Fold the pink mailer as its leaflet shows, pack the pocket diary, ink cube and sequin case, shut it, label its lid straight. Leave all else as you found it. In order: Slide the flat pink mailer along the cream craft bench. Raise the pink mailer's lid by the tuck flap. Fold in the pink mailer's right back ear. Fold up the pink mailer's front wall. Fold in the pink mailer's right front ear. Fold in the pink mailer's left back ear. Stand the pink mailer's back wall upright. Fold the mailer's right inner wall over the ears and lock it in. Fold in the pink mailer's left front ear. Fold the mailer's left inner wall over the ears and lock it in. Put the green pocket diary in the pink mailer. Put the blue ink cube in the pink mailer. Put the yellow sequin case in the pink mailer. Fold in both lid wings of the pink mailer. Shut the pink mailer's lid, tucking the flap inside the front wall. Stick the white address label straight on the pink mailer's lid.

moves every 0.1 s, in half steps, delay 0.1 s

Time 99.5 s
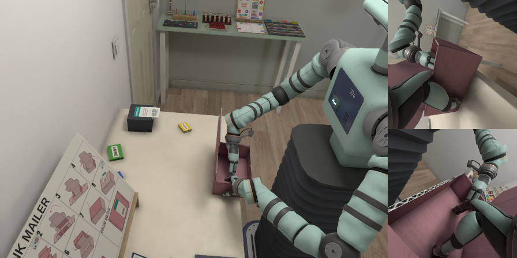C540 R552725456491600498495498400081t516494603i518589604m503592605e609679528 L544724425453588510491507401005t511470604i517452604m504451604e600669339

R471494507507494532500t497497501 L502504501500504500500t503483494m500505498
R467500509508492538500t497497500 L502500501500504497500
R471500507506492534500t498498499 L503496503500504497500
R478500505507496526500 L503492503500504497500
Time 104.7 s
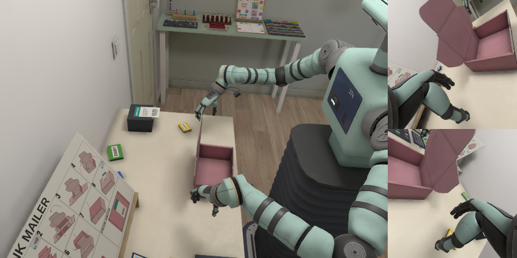C540 R528698508500600499415500448062t513502605i517576606m503576606e613666549 L522698389499600499574500433061t513498605i518424606m503423605e593645325

hold
hold
hold
hold
hold
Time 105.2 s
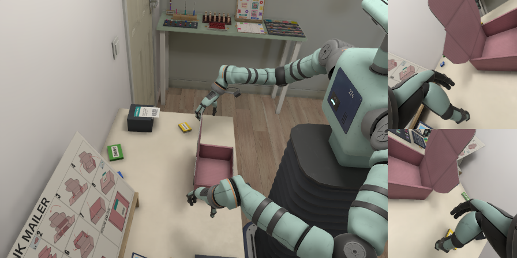C540 R528698508500600499415500448062t513502605i517576606m503576606e613667549 L521698388501600501578500438061t513498605i518424606m503423605e593645325

R501496498
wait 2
R503496500
hold
R503496500 Le497510503
L500496500
Re493510505 Le494510498
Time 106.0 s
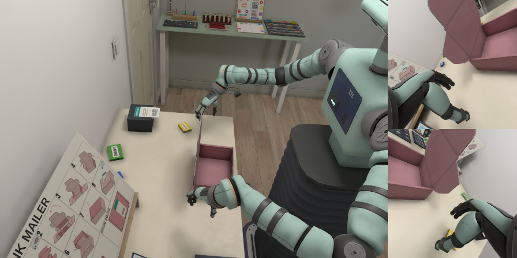C540 R528698507500600499415500448062t513502605i517576606m503576606e613667549 L521698388501600501578500438061t513498605i518424606m503423605e593645325

Re491512508 Le494510495
Re489516509 L503496500e492512494
Re489516509 Le492510494
R503494500e487518510 Le492514494
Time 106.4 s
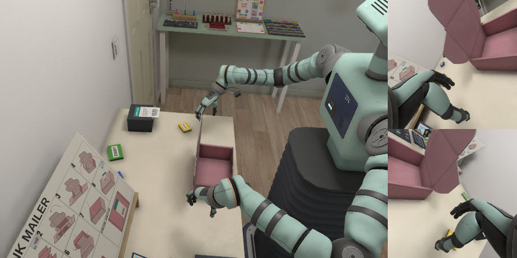C540 R528698507500600499415500448062t513502605i517576606m503576606e611669551 L520697388501600501578500438061t513498605i518424606m503423605e592647323

Re485518511 Le491516492
R502494501e484518513 Le489514491
Re483520514 Le489516491
Re482520516 Le488518490
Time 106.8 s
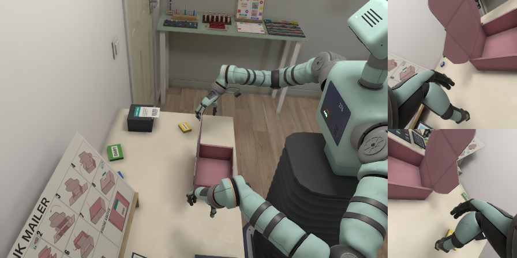C540 R528698507500600499415500448062t513502605i517576606m503576606e609673553 L520697388501600501578500438061t513498605i518424606m503423605e591651321

Re480520517 Le486518491
Re479520516 Le486518491
Re479518516 L503494500e486516491
Re479516516 Le486516491
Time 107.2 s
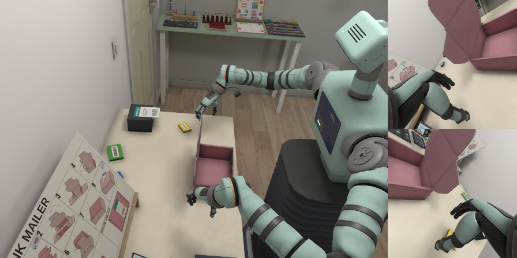C540 R528698507500600500415500448062t513502605i517576606m503576606e605678557 L520697388500600501578500438061t513498605i518424606m503423605e589654319

Re479516516 Le487518494
Re479516516 Le487518494
Re477516515 Le487518494
Re477514515 Le485518496
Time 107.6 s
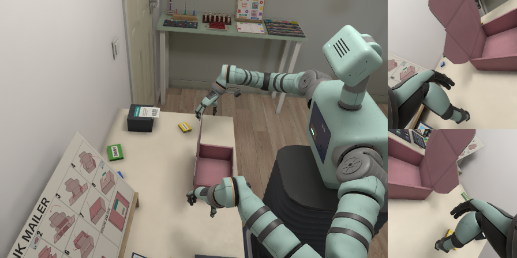C540 R528698507500600500415500448062t513502605i517576606m503576606e601682561 L520697388500600501578500438061t513498605i518424606m503423605e586658317

Re477514515 Le485518496
Re477514515 Le485518496
R503498500e477514515 L503498500e485520496
Re480510512 Le487518497
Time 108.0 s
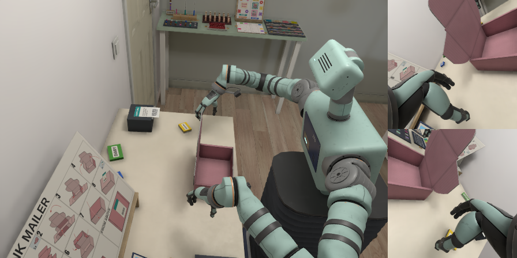C540 R528698507500600500415500448062t513502605i517576606m503576606e597684565 L520697388500600501578500438061t513498605i518424606m503423605e584661315

Re482508509 Le487516500
Re485508506 Le489514501
Re486510504 L503500500e489514501
R503500500e489508504 Le489514501
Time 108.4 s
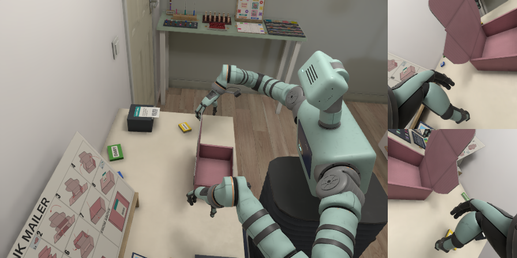C540 R528697507500600500415500448062t513502605i517576606m503576606e593686567 L521697388501600501578500438061t513498605i518424606m503423605e582664314

Re490506502 Le490512502
hold
R503500500e493506499 L503500500e493508502
L503500500
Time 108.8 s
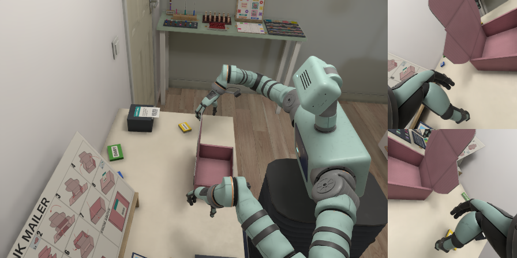C540 R528697507500600499415499448062t513502605i517576606m503576606e592687569 L520697388500600501578500438061t513498605i518424606m503423605e582666314

hold
hold
hold
hold
